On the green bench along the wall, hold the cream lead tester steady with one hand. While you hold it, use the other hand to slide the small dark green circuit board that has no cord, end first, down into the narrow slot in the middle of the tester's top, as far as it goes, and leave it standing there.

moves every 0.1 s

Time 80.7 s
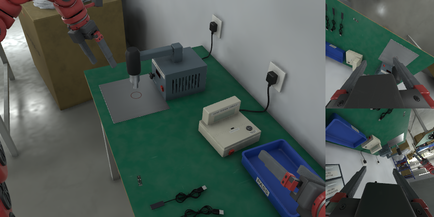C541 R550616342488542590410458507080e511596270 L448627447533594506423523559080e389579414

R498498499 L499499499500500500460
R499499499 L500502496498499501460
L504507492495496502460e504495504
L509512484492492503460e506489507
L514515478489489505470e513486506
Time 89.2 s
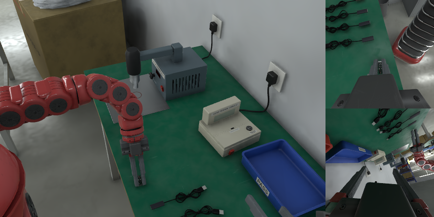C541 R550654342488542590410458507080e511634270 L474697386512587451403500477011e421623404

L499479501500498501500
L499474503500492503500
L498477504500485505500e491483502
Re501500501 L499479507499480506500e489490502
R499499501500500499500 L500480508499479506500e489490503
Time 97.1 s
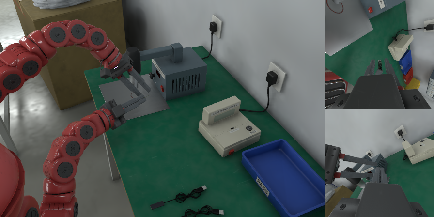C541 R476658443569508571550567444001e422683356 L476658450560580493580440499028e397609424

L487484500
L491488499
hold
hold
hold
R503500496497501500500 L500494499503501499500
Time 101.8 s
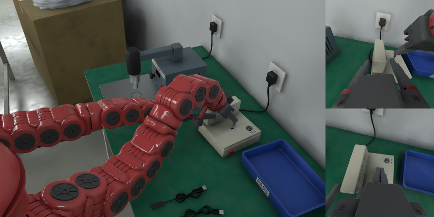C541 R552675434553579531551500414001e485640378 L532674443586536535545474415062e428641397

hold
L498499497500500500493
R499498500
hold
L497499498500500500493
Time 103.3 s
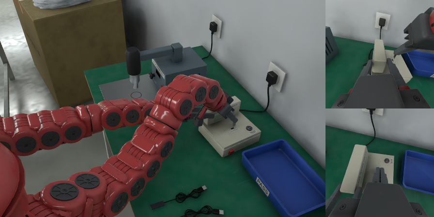C541 R552675434553579531551500414001e485640378 L532675443587536535545475414044e428642396

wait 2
R498500500 L498498498499500500500
R498504501500499501500
R497507501
R498507500
R498504499
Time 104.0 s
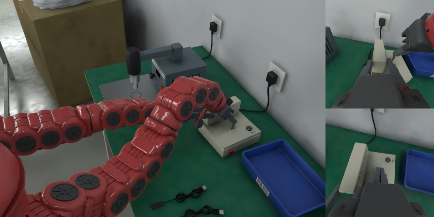C541 R552677434552579532552500414001e485641377 L532675443587536535545475414044e428642396

R498501499
R497499499
R497500499
R497500499499500501500
R498501499498500502500
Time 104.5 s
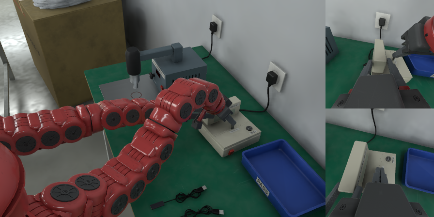C541 R551678434552580532552500414001e485642377 L532675443587536535545475414044e428642396

R499501500497500504500
R500501500496500505500
R501500501496500507500
R502499501496500507500
R501500500496500506500
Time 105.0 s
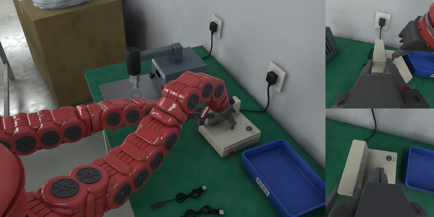C541 R552679434545585527552500414001e489634380 L532675443586536535545475414044e428642396

R500501500
R499501500
R498503500
R498502500
R498502499
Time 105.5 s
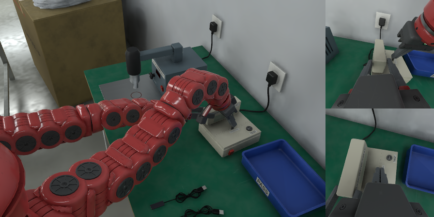C541 R552680434542587525552500414001e490631381 L532675443586536535545475414044e428642396

R499502499
hold
hold
hold
R499499500500500500500
hold
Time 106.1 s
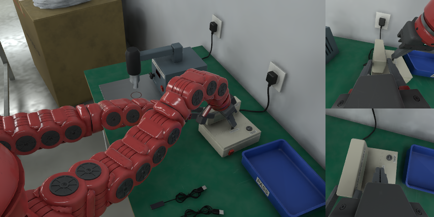C541 R552680434543587525552500415001e490631381 L532675443586536535545475414044e428642396

hold
hold
R499499499500500500521
hold
hold
hold
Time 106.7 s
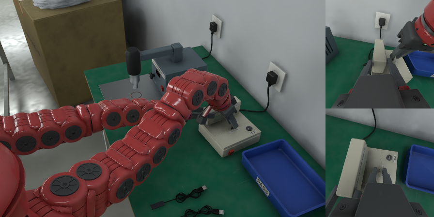C541 R552680434542587525552500414022e490631381 L532675443586536535545475414044e428642396

hold
hold
R498497500 L498498499499499499526
R496493498
R494487497 L497497499
R491477494 L494495498
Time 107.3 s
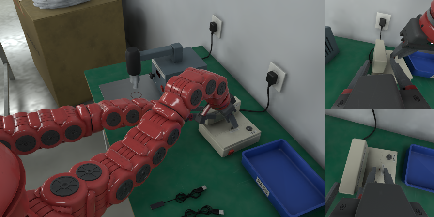C541 R551678434542587525552500415022e489631380 L532675443586536535546474415067e428642396

R488466493500500500500 L490490495
R485458491 L482482493500501500500e481507498
R485456491 L476475491e477512492
R487461492 L472469492e479511488
R491469494 L473471492e484509485
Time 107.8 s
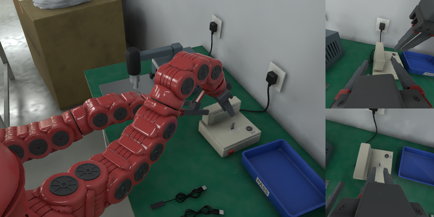C541 R545662430543587526552500415022e487626380 L523666440586536535545474415070e421646393

R494480495 L477477494500500500500e489504488
R496489497 L484484496e493501492
R497494499 L492490498
hold
hold
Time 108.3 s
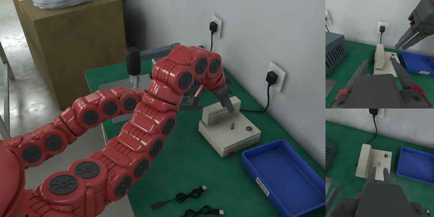C541 R544658430542587525552500415022e486623380 L518661440586536535545474415070e418648389

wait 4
L499498500
hold
R499498498
hold
hold
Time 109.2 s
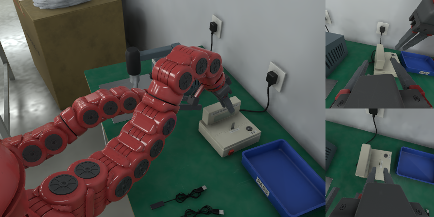C541 R544658429542587525552500415022e487623380 L518661440586536535545474415070e417648389

hold
hold
hold
hold
hold
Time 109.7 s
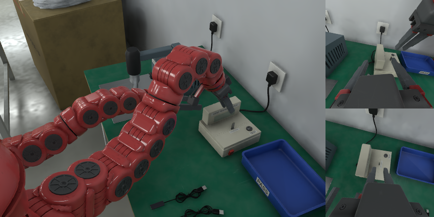C541 R544658429542587525552500415022e487623380 L518661440586536535545474415070e417648389

hold
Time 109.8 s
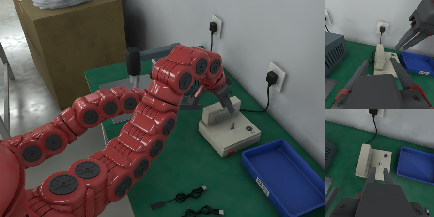C541 R544658429542587525552500415022e487623380 L518661440586536535545474415070e417648389

hold
L499499499
hold
hold
L499498499
done
